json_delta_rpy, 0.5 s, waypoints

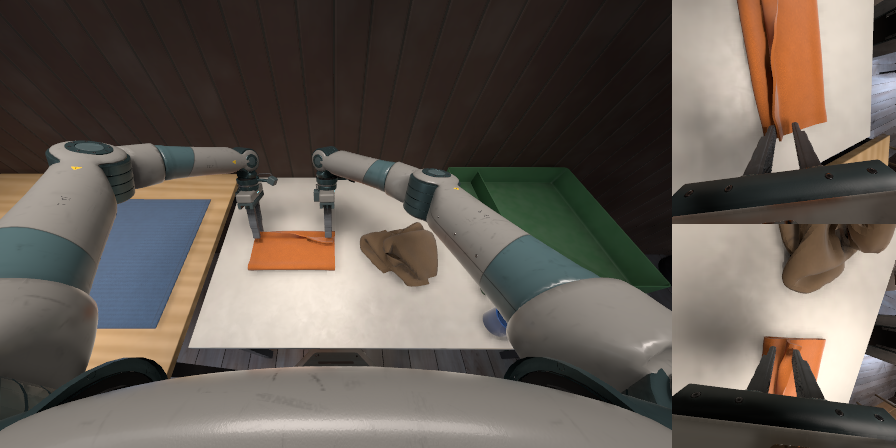R 579 28 46, -45 -1 -89, -89 -1 45, 30. L 576 283 46, -45 -1 -89, -89 -1 45, 30. Base. Head 0 54. Camera 130 2 727, 58 0 -82, 0 -100 0

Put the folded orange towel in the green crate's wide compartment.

{"right": {"position": {"x": 25.8, "y": -0.2, "z": 10.9}, "rotation": {"roll": 0.2, "pitch": -12.7, "yaw": 0.0}}, "left": {"position": {"x": 25.8, "y": 0.2, "z": 10.5}, "rotation": {"roll": 0.2, "pitch": -12.6, "yaw": 0.0}}, "base": {"forward": -0.2, "left": 0.0, "turn_left": 0.0}}
